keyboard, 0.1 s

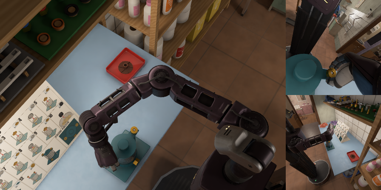R -103 1134 253, 0 100 0, 45 0 -89, 22, tips 12 21 104, 20 56 105, 6 56 106, -8 34 55, -18 33 50. Base. Camera 1305, 1 91 41, 100 -1 0

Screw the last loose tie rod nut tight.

> e11 x16 thumb -1 -2 1 little 1 0 0
